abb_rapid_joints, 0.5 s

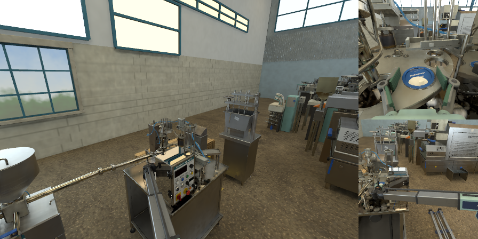R joints 27 79 283 283 -93 -69 -79, 922 -690 1011, -10 -99 -2, -99 10 0, 82. Torso joints 715. Base. Camera 21 104 1751, 68 -68 -29, -71 -71 0
MoveAbsJ [27.3,79.4,283.0,283.0,-93.1,-68.7,-79.0], vmax, fine, tool0;
g_MoveTo 82.1;
Set_torso [714.7];
Set_base [0.0,0.0,0.0];

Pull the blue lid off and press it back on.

MoveAbsJ [26.1,82.6,267.2,267.2,-91.3,-69.8,-82.7], vmax, fine, tool0;
Set_base [0.0,-0.2,0.0];
